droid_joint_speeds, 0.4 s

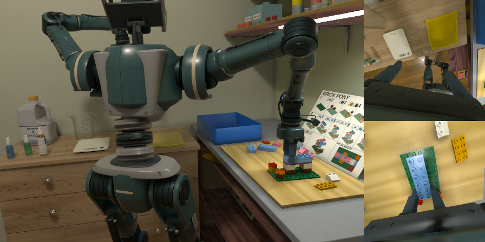R joints 46 119 -89 124 -94 47 71, 174 -504 80, -1 0 -100, -90 -43 0, 30. L joints -20 134 40 108 132 -88 41, 380 260 401, 0 0 -100, 0 -100 0, 110. Torso joints 446. Base. Camera -897 -471 465, 92 32 -23, 32 -95 -4

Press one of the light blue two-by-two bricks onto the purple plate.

[0.00, 0.01, 0.00, 0.00, 0.01, 0.00, -0.01, 0.62, 0.00, 0.00, 0.00, 0.00, 0.00, 0.00, 0.00, 0.00, 0.001, 0.000, 0.000, 0.000]
